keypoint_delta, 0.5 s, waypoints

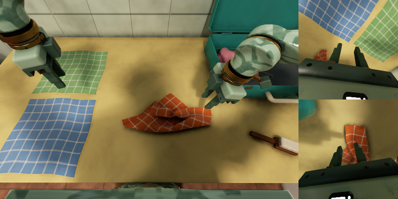R 200 386 238, -17 98 0, 4 1 -100, 34. L -259 293 256, 0 100 1, -33 -1 94, 37. Base. Head 0 58. Camera 1241, 0 85 53, 100 0 0

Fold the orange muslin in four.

R460482517505503494537503500 L601547459502499495500499503
